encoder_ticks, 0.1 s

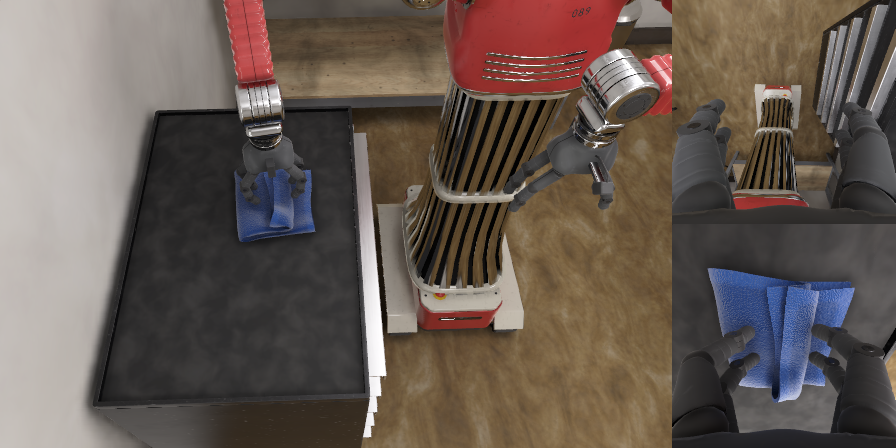R joints -1 119 -29 113 -71 52 90, 326 -546 43, 0 0 -100, -16 99 0, 62, tips 18 -40 146, 18 39 146, -18 38 146, -18 -39 146. L joints 100 7 -83 85 -82 98 -11, 468 -57 191, 0 0 -100, 0 -100 0, 126, tips 18 74 147, 18 -74 147, -18 -74 147, -18 74 147. Torso joints 510. Camera 983 -438 908, -55 1 -84, 3 100 0
2034,3398,1720,3333,1242,2642,3072,62,18,-40,146,18,39,146,-18,38,146,-18,-39,146,3191,2126,1099,3014,1118,3168,1925,126,18,74,147,18,-74,147,-18,-74,147,-18,74,147,510

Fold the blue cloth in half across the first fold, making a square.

2033,3398,1720,3333,1242,2643,3072,60,18,-38,146,18,38,146,-18,39,147,-18,-38,147,3191,2125,1099,3014,1118,3168,1925,126,18,74,147,18,-74,147,-18,-74,147,-18,74,147,510
